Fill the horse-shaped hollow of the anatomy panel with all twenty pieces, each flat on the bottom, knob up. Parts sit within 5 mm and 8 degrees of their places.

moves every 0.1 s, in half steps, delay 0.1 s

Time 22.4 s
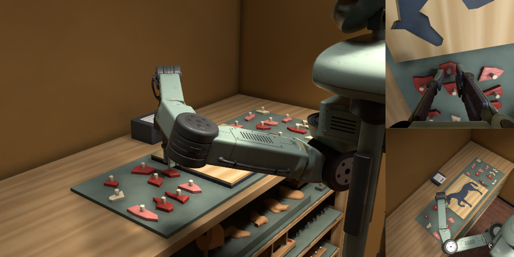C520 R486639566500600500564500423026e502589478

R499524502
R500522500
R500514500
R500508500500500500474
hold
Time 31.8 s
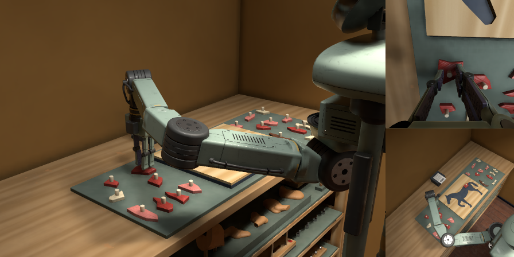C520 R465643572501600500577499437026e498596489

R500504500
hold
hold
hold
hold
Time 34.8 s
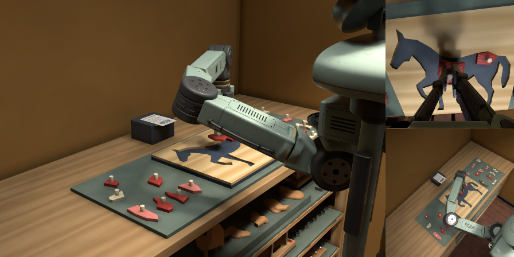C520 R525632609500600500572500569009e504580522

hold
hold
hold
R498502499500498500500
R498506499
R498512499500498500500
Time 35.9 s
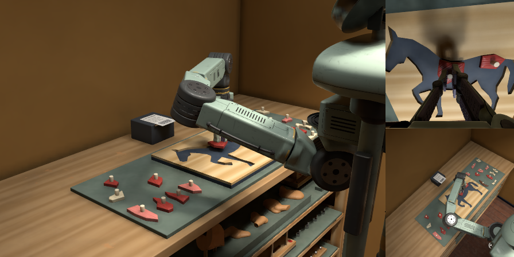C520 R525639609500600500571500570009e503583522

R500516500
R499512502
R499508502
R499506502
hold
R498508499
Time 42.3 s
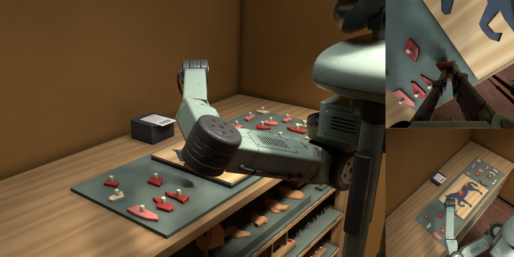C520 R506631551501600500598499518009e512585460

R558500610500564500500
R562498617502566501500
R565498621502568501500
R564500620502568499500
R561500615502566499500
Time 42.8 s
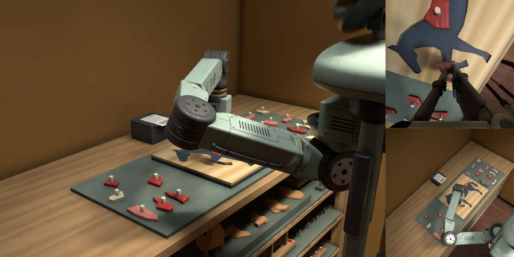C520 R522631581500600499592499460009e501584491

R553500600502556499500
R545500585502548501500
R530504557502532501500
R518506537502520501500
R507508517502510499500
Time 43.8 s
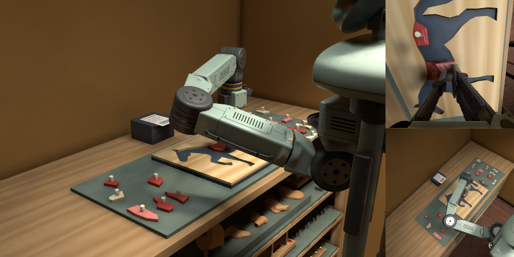C520 R534633604501600500564499423009e502587521

R498504499500502500500
R496508499
R496512499
R498516499
R500524500
R500526500500502500500
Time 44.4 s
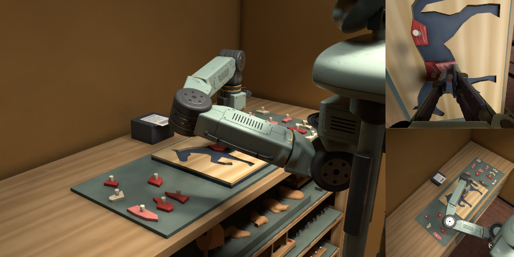C520 R534635604501600500564499423009e501588521

R500526500
R500522500
R501516498
R499510498500498500500
R499508498
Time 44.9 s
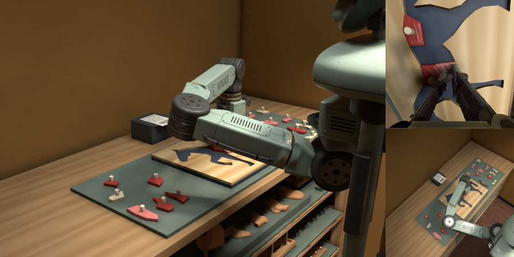C520 R534641604501600500563499422009e500591521

R499508498
hold
hold
R499504498
R499502498498500501512
R500500500
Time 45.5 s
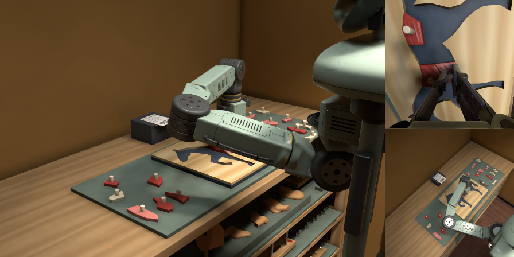C520 R534642604501600501564500423009e500591520

R500500500500500500500
hold
hold
hold
hold
R500490500
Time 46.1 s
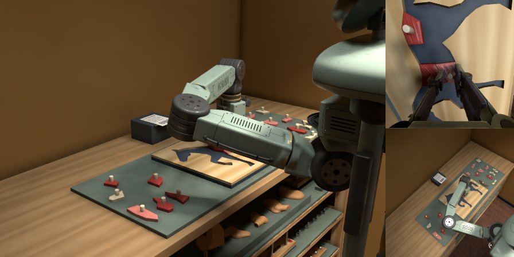C520 R534642603501600500564500423021e500591520

R500480500
R500468500
R498462499500500500505
R492464493
R482472484500504500500
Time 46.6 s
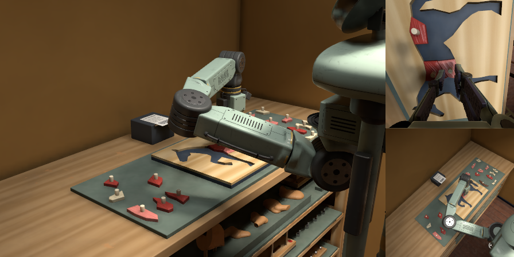C520 R533635603501600500564500423022e501588520

R462486467500508500500
R444496451500512500500
R424502435500516500500
R411502422498520499500e496500403
R404502416498520499500e504492399
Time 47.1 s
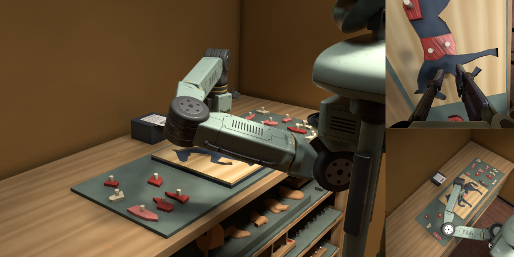C520 R519632591501600501555500416026e499589507

R403500414500520500500
R401500413500522500500e513498410
R401500413500522500500e520492416
R404500416499522502500e517502430
R409502422498520501500e514512441
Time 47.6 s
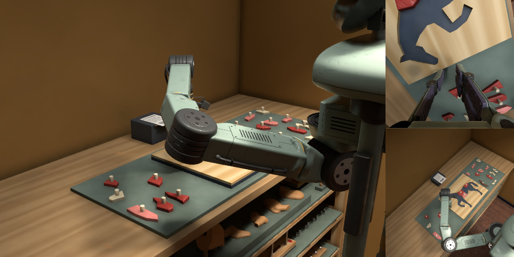C520 R493632568501600501538500407026e502589482

R424506435498516499500e519490453
R439510446500514500500e517486464
R461516465499510502500
R478522483
R492522493
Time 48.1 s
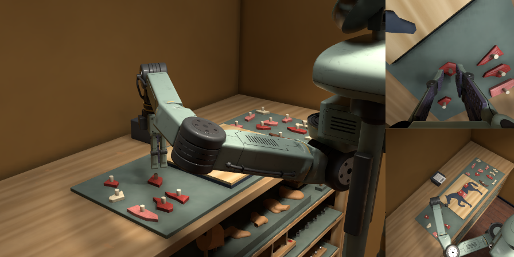C520 R477635554501600500525500403026e505589470

R499518498
hold
hold
hold
R499506502
R498512499
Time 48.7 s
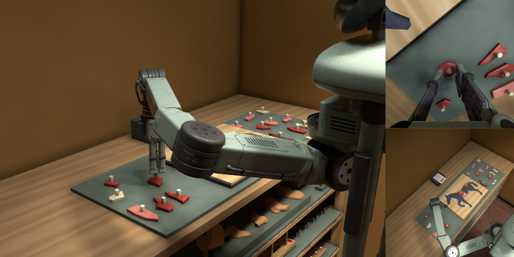C520 R476638553501600500526500403026e505591469

R498518499
R500522500
R502522501
R500520500
R500514500
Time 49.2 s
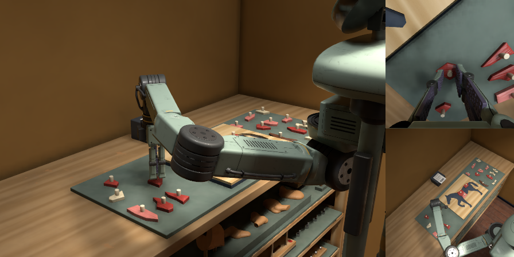C520 R476643553501600500526500403026e505593469

R500510500500500500474
hold
hold
hold
hold
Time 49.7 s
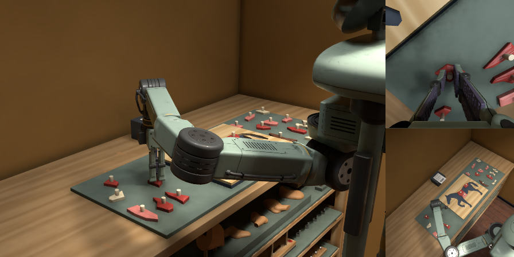C520 R476645553501600500526500403012e505594468

hold
hold
hold
R500498500
R500486500
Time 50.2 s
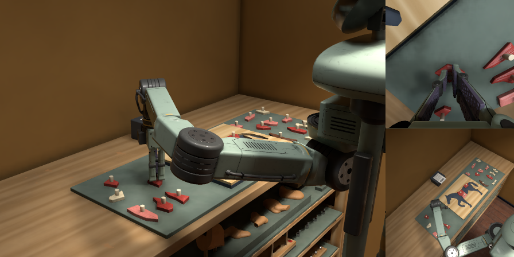C520 R476645553501600500526500403009e505594468

R500470500
R500454500
R503448503
R513450512500502500500
R526462525
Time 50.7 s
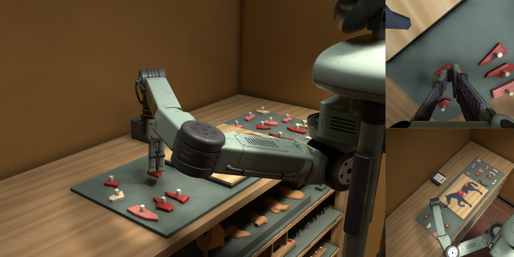C520 R476636553500600500526500403009e505590469

R543480543500502500500
R562494563
R580500581500504500500
R593500591
R600500596500504500500
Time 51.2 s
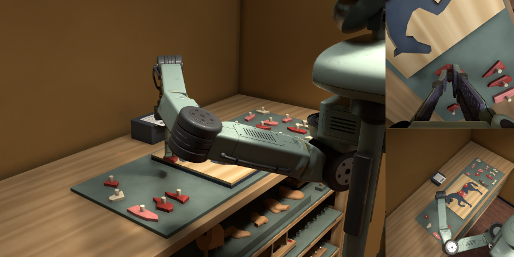C520 R490631567500600500524500403009e503585479

R602500598501504498500
R601498600501504498500
R600498598502504499500
R598500595502504501500
R593500591502504501500
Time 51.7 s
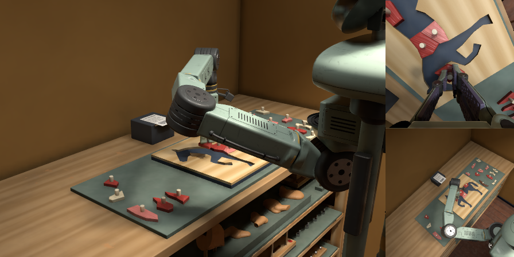C520 R517631593501600499520499402009e502581505

R585498585502504499500
R571500570502504499500e513516586
R550502549e508524563
R529506528
R513508512
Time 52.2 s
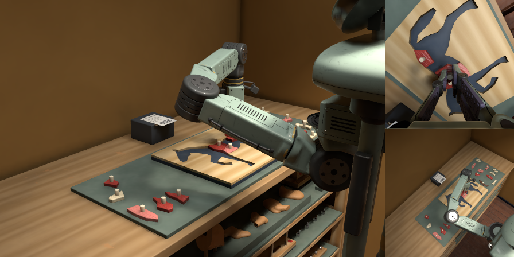C520 R537631613501600500517500401009e506582529

R505508506
R499508502
hold
hold
hold
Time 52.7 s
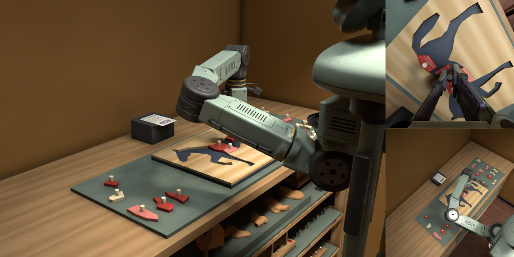C520 R539633615501600500517500401009e506583531

R500504500500498500500
R500508500500496500500
R502512501500494500500
R502516501
R500522500
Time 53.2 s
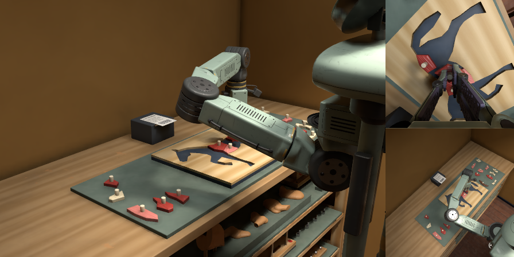C520 R539635615501600500520500402009e506583531

R501528498
R500528500
R500522500
R501516498
R501512498
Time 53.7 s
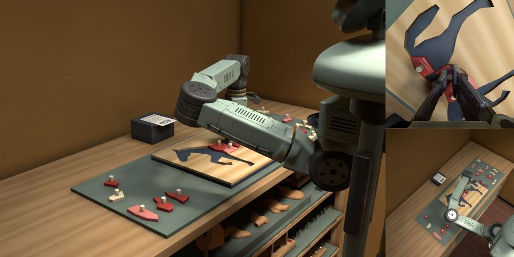C520 R539641615501600500520500402009e505586531

R501508498
R501506498
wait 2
R501504498
R501500498498502499512
hold
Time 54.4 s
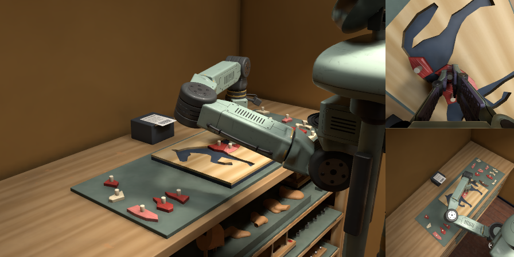C520 R539642614501600500520500402010e504586531

R500500500500500500500
hold
R500500500
R500490500
R500480500
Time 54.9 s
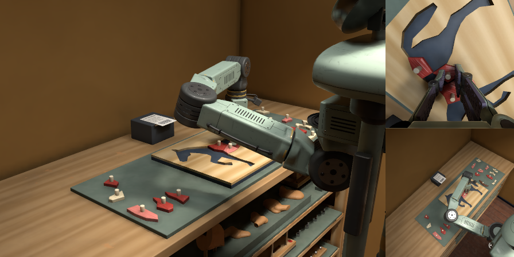C520 R539642614501600500519500402021e504586531

R500466500
R499460498500500500505
R495464490500496500500
R488474478500490500500
R474486454500482500500
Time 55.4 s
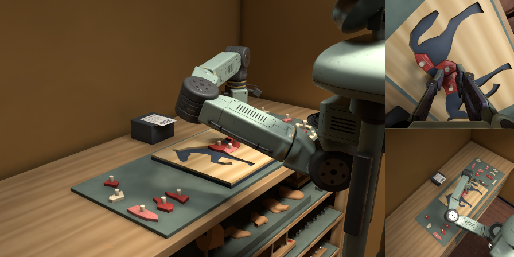C520 R538633613501600500521500402026e505583530

R461494429500474500500
R448500404498464499500
R440502388498458499500
R433502377498454499500
R434500375498452499500
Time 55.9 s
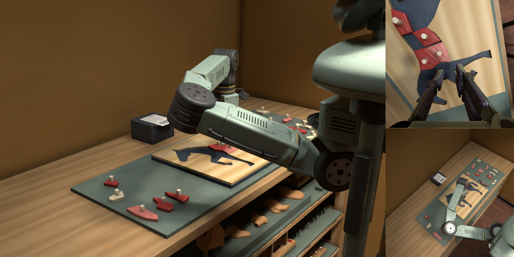C520 R526632590501600501549500413026e502581507

R432500373498452499500
R432502374498452499500
R432502373498450499500
R434500375498452499500
R435500378498454499500
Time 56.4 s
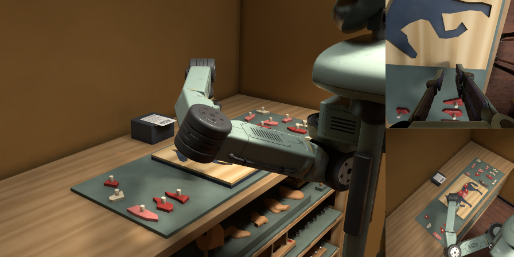C520 R508632556501600501582500443026e508583470

R437502384498456499500
R446506402498462501500
R458510424498472501500
R472516449498480501500
R484522472498488499500
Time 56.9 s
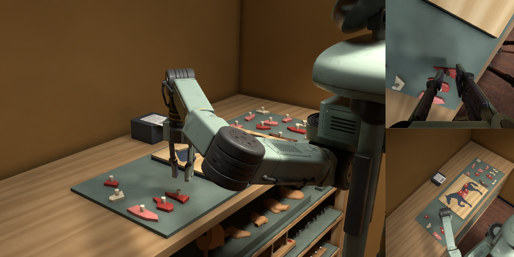C520 R495634530501600501596500473026e521586446

R495522490
R499518498
R500510500
hold
hold
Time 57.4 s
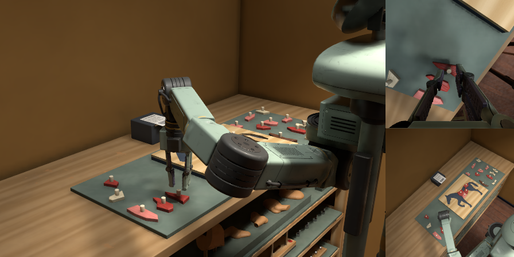C520 R493638528501600500597499476026e522588444

hold
R500504500
R498510499
R498518499
R500524500
R500524500
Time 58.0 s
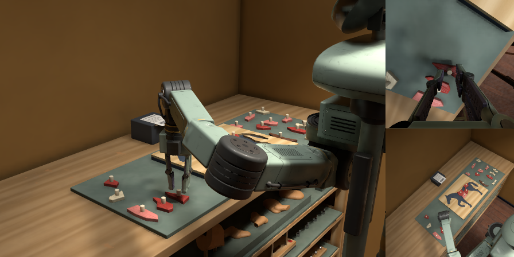C520 R493641528501600500597499476026e522589443

R500518500
R500512500
R500508500500500500474
R500504500
hold
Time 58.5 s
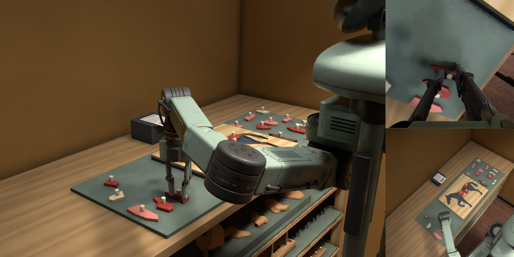C520 R493645528501600500597499476023e522591443

hold
hold
hold
hold
hold
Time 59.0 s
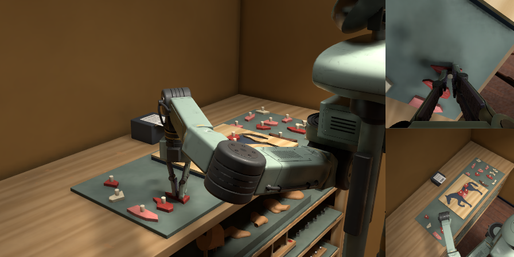C520 R493645528501600500597499476009e522591443

R500498500
R500486500
R500472500
R500456500
R501448504
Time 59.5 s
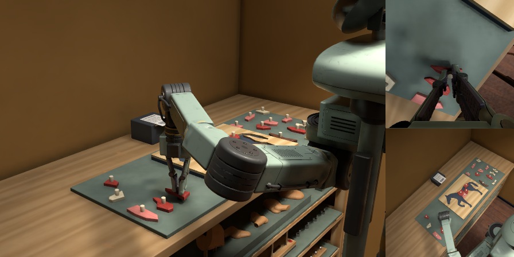C520 R493641528501600500597499476008e522590443

R503452518500496500500
R508462536500492500500
R513480560500488500500
R519492587500482500500
R523500610500476500500e452474590
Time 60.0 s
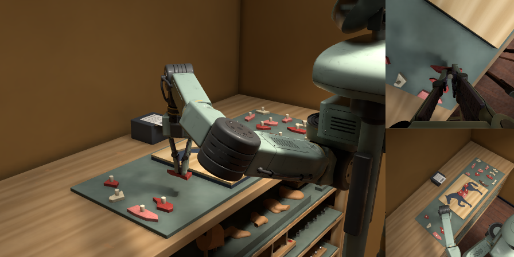C520 R495631538501600500599499483008e519583450

R526500625500474500500e442492608
R528500632501472502500e447492618
R529500637501470502500e451504625
R529498637502470501500e459508632
R527502630502474501500e476502625
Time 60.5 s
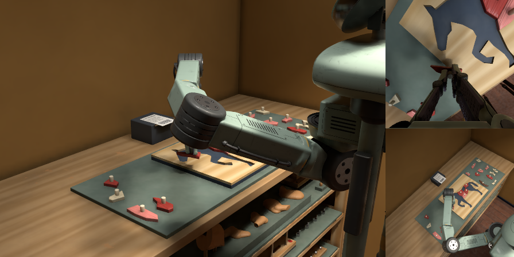C520 R502631572501600499600499509008e506579480

R525502616502476501500
R523502597502480501500
R514502569502484501500
R507506544502490501500
R502508520
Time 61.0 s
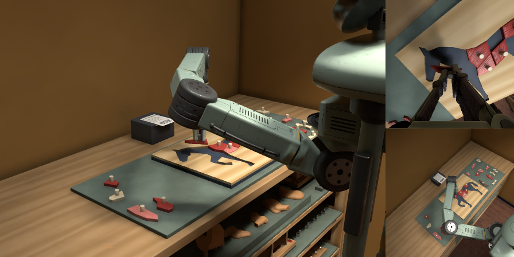C520 R508631597501600499596499527008e503578507

R500508506502498501500
R500506500
R498504499
hold
R500502500
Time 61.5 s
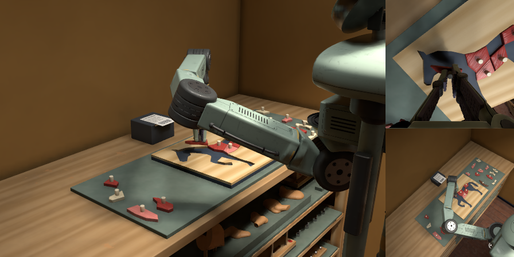C520 R508633599501600500596499528008e503579509

hold
hold
R498502499500504500500
R498506499500506500500
R500512500
R500518500500502500500
